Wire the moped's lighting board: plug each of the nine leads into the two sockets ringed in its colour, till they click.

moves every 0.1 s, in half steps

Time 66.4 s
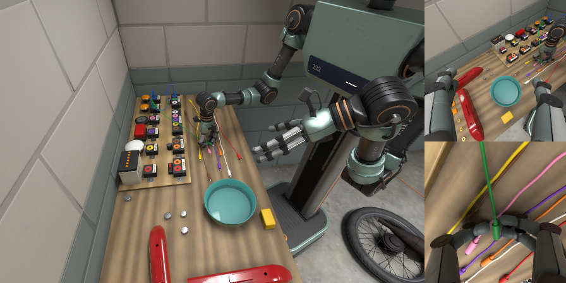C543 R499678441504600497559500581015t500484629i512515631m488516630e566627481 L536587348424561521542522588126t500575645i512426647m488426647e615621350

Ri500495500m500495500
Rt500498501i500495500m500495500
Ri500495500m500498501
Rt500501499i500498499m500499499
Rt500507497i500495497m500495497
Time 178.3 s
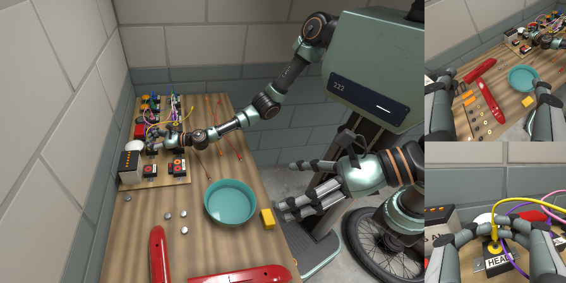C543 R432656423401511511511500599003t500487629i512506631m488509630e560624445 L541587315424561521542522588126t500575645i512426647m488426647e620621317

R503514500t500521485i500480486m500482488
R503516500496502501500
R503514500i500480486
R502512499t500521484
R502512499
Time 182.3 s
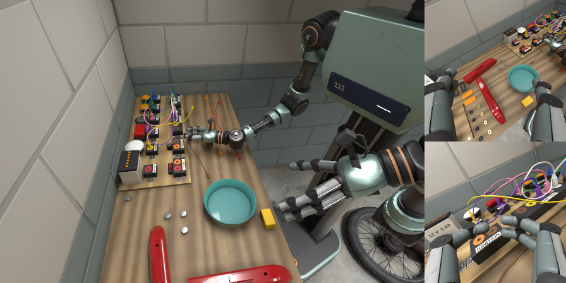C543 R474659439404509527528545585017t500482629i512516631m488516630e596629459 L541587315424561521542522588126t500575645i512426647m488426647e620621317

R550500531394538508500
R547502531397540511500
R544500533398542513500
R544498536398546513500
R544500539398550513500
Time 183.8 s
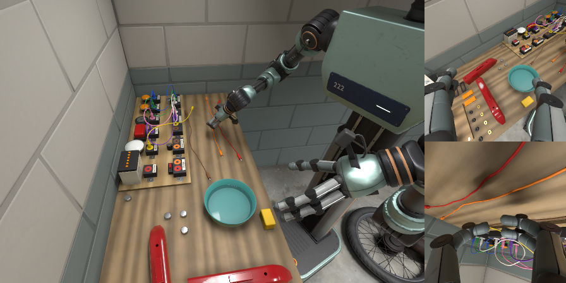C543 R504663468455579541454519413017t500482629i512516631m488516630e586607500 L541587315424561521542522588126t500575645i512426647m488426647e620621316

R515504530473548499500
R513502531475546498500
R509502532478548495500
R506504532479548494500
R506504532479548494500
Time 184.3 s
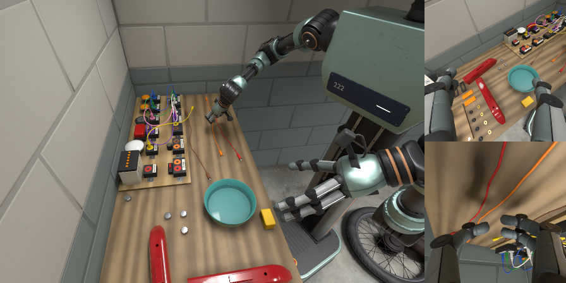C543 R506665476475589539422505438017t500482629i512516631m488516630e572591510 L541587315424561521542522588126t500575645i512426647m488426647e620621317

R504504533481548493500
R500502534482550491500
R496502532482550491500
R494500534482550491500
R487500532481548493500
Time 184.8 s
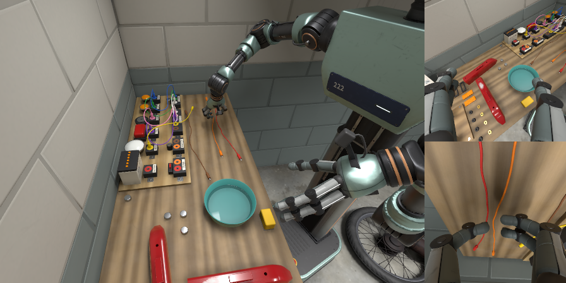C543 R506666485497595530403504477017t500482629i512516631m488516630e560573514 L541587315424561521542522588126t500575645i512426647m488426647e620621317

R475498532480546496500
R465498533482544500500
R460498534481542503500
R442498534482534510500
R408498531485518523500
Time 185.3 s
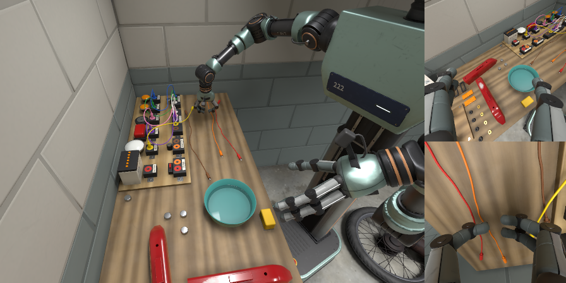C543 R493666493501599514401500511016t500482629i512516631m488516630e555567513 L541587315424561521542522588126t500575645i512426647m488426647e620621316

R396502523488506529500
R410506511492500525500
R438510501494500518500
R464512494496500511500
R483508496
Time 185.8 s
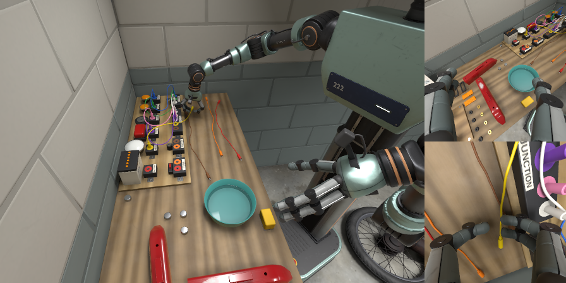C543 R475669495486599507402485514016t500482629i512516631m488516630e557584507 L541587315424561521542522588126t500575645i512426647m488426647e620621316

hold
hold
hold
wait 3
R503496497
hold
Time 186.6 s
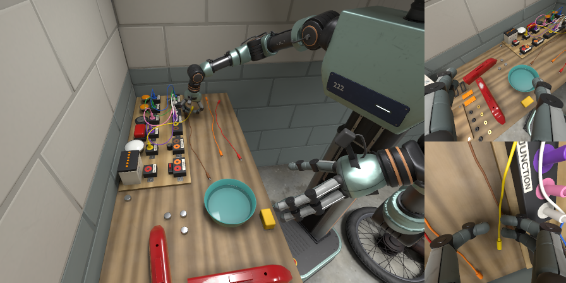C543 R474669495485599507402485513016t500482629i512516631m488516630e557586507 L541587315424561521542522588126t500575645i512426647m488426647e620621316

hold
R503496500
R503498500
R501508502
R503518503
R504524502
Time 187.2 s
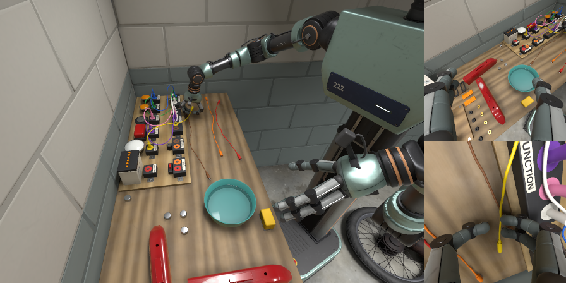C543 R474672495486599507402485513016t500482629i512516631m488516630e557588505 L541587315424561521542522588126t500575645i512426647m488426647e620621316

R504526502
R502522499
R501516502
R503508516
R500500534
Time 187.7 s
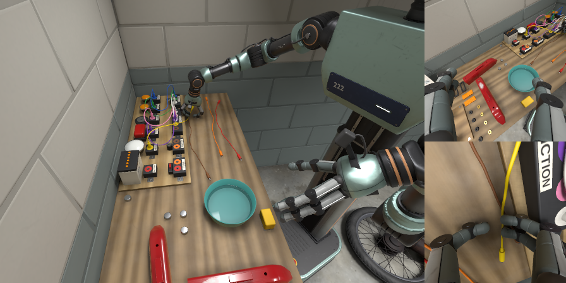C543 R474677497486599507402485513016t500482629i512516631m488516630e557593503 L541587315424561521542522588126t500575645i512426647m488426647e620621316

R501496544
R501496544
R502496543
R502498543
R501502541
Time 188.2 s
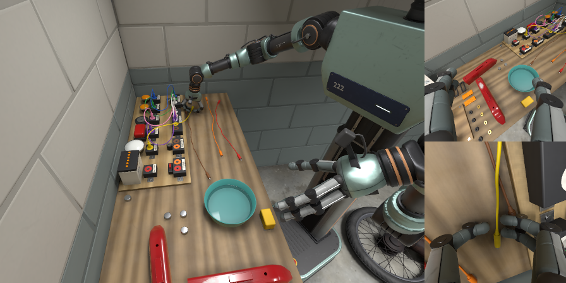C543 R474677509485599507402485513016t500482629i512516631m488516630e556589504 L541587315424561521542522588126t500575645i512426647m488426647e620621316

R501506538
R502506524
hold
Rt500500501
R503500500
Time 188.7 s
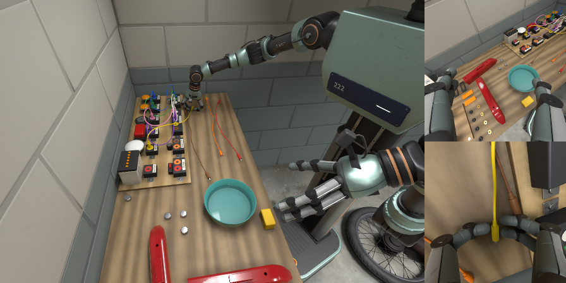C543 R474678513486599507402485513015t500483629i512516631m488516630e556590504 L541587315424561521542522588126t500575645i512426647m488426647e620621316

hold
R501500504
R504500507501504502500t500503501i500496500m500496500
R504500505t500504501i500495500m500495500
Ri500495500m500495500
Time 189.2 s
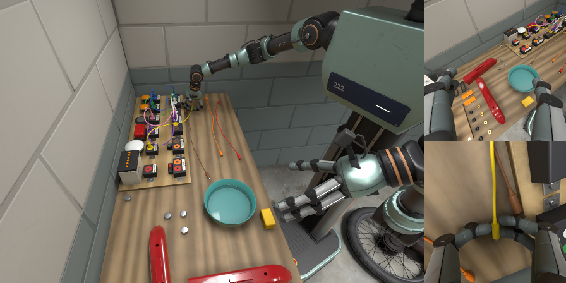C543 R474678514485599508402484515009t500487629i512513631m488513631e556589504 L541587315424561521542522588126t500575645i512426647m488426647e620621317

Rt500503501i500495500m500495500
Rt500498501i500495500m500501500
Ri500499500m500499500
Rt500504497i500496497m500495497
Rt500510494i500492495m500490495
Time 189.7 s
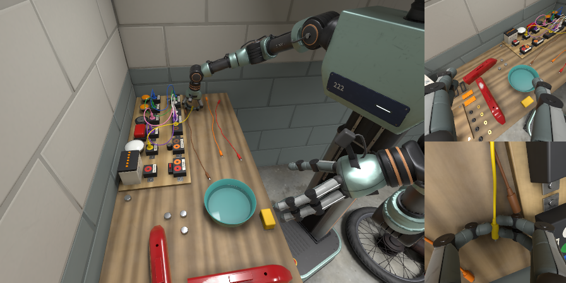C543 R474678514485599508402484515006t500487628i512509630m488511630e556589504 L541587315424561521542522588126t500575645i512426647m488426647e620621317

Rt500514492i500489493m500488493
hold
Rm500489494
Rm500488494
hold
R502496499
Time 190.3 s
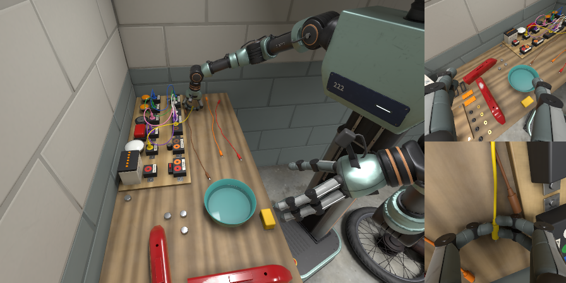C543 R474678514485599508402484515004t500488629i512508630m488510630e556589504 L541587315424561521542522588126t500575645i512426647m488426647e620621316

R502488499498500501500
R502476499497502503500
R503464495494508505500
R507458486489516509500
R510456478481526508500
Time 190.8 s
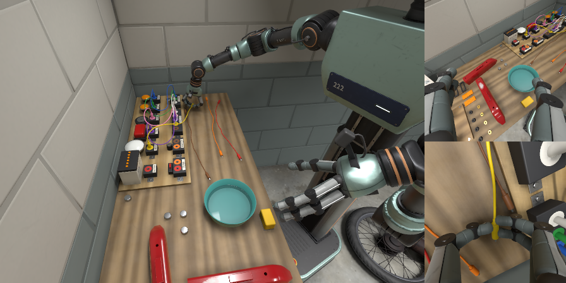C543 R474671512481598504405481524004t500488629i512508630m488510630e557581509 L541587315424561521542522588126t500575645i512426647m488426647e620621316

R511462470474534509500
R497486466471532525500
R487512469473524539500
R488522479480514541500
R492514488487508537500
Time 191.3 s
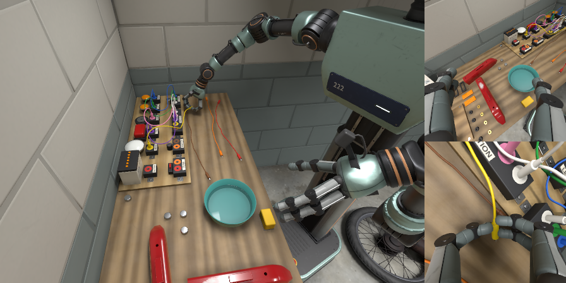C543 R471671505456589489419466548004t500488629i512508630m488510630e557567514 L541587315424561521542522588126t500575645i512426647m488426647e620621316

R498506491492504533500
R502498490492502533500
R506494492492502533500
R510488494490504535500
R516482494489506536500
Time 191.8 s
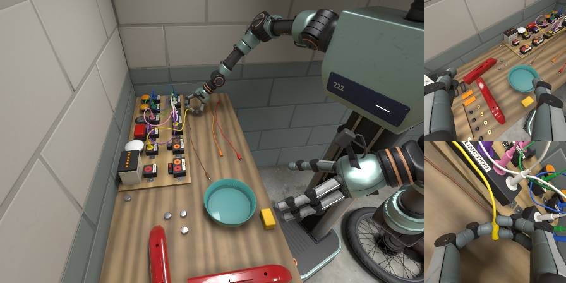C543 R471670503432572485433448554004t500488629i512508630m488510630e560566516 L541587315424561521542522588126t500575645i512426647m488426647e620621316

R523476493486508539500
R530466495482512541500
R535460491478518542500
R532460473464534541500
R525464452447550540500
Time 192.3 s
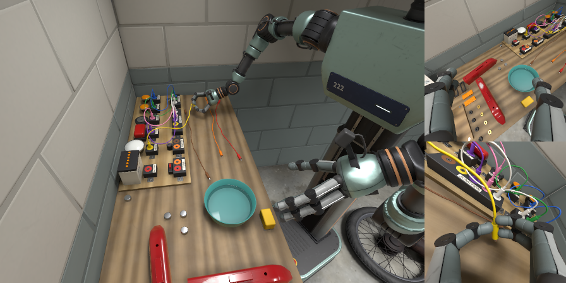C543 R478662499409540489467445577004t500488629i512508630m488510630e568568519 L541587315424561521542522588126t500575645i512426647m488426647e620621316

R518470440441556539500
R512476437446556538500
R508480435450554537500
R503480429452552533500
R487478411461538525500
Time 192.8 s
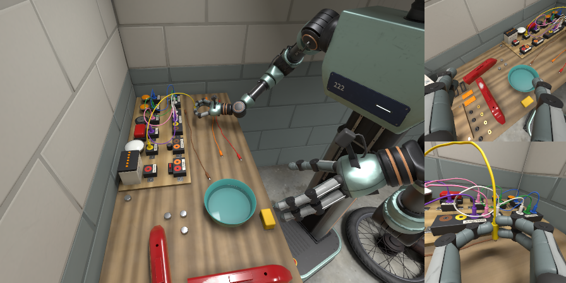C543 R479656483404512524522485596004t500488629i512508630m488510630e592602505 L541587315424561521542522588126t500575645i512426647m488426647e620621317

R466478398475518516500
R435486411486506512500
R415496441494500505500
R417506471
R431510490
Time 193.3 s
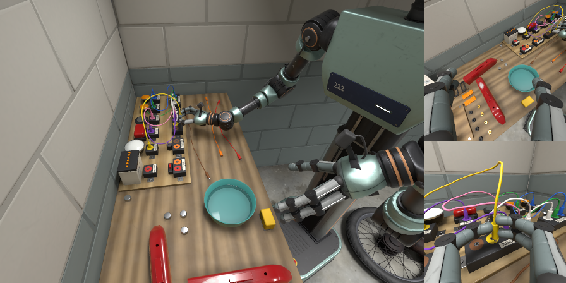C543 R461655467404508528528495596004t500488629i512508630m488510630e585620483 L541587314424561521542522588126t500575645i512426647m488426647e620621317

R454508502
R474504506499500498500
R490500503
hold
hold
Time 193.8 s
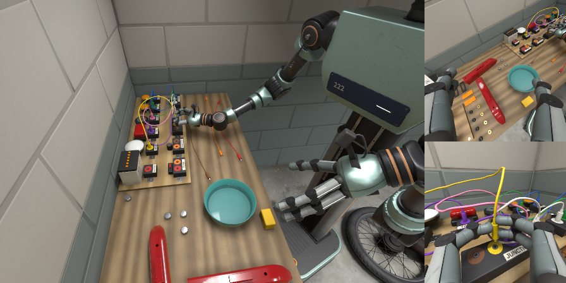C543 R456656467404509528528496596004t500488629i512508630m488510630e580621480 L541587315424561521542522588126t500575645i512426647m488426647e620621317

hold
R501504502498500501500t500515490i500488493m500486492
R501510502494500502500t500520485i500484490m500482489
R502514499i500483490
R502516499496500501500t500521484i500483489m500481488
